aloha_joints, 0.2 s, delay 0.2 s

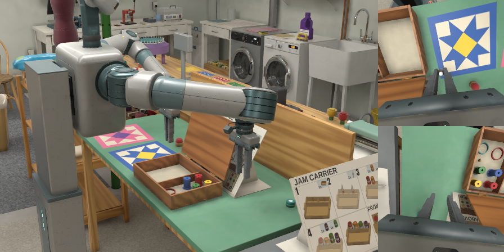R joints 90 55 -110 118 -100 72 -115, 510 -296 143, 0 0 -100, 0 100 0, 39. L joints 94 44 -123 124 74 -64 83, 472 227 113, 0 1 -100, 0 100 1, 17. Torso joints 807. Base. Camera -477 -1597 913, 47 81 -34, 87 -50 0
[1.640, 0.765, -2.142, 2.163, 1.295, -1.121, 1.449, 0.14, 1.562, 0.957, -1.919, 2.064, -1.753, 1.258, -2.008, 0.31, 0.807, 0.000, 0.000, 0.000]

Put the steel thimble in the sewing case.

[1.570, 0.533, -2.079, 2.257, 1.233, -1.191, 1.790, 0.10, 1.561, 0.957, -1.920, 2.064, -1.755, 1.257, -2.008, 0.31, 0.808, 0.000, 0.000, 0.000]
